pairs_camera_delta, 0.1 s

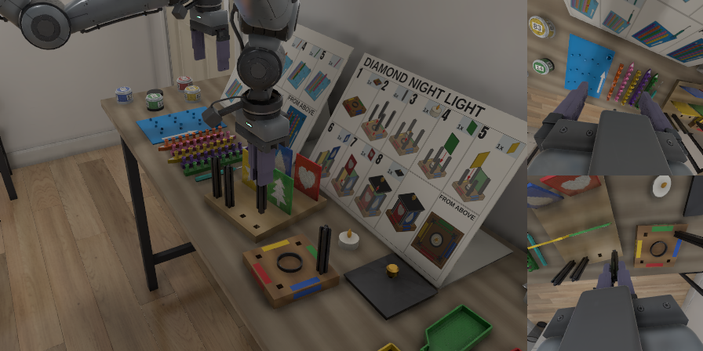R -4 -1 857, 0 84 54, 57 44 -69, 13. L -130 -286 1180, 0 85 53, 63 41 -65, 94. Base. Camera 592, 0 -84 -54

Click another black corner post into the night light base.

R: position x=+40 y=+18 z=-29 rotation rx=+0.0 ry=+4.5 rz=+2.3 grip=-13 | L: position x=+0 y=+0 z=+0 | base forward=+0 left=+0 turn_left=+0.0
